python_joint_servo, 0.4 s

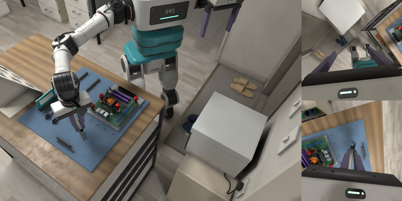R joints 74 62 -52 65 -108 108 -14, 495 -540 118, 1 -1 -100, 21 -98 1, 15. L joints 129 36 -86 103 128 -107 74, 347 136 327, 0 0 -100, 0 -100 0, 128. Torso joints 357. Base. Camera 1029 -497 903, -56 28 -78, 38 92 6
right.servo_j([1.298, 1.083, -0.913, 1.135, -1.883, 1.877, -0.252])
right.gripper.move(0.015)
left.servo_j([2.245, 0.620, -1.504, 1.798, 2.234, -1.864, 1.298])
left.gripper.move(0.128)
torso.move(0.357)
base.move(0.000, 0.000, 0.000)

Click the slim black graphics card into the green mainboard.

right.servo_j([1.354, 1.125, -1.010, 1.452, -1.719, 1.915, 0.575])
right.gripper.move(0.000)
left.servo_j([2.247, 0.620, -1.503, 1.797, 2.235, -1.865, 1.299])
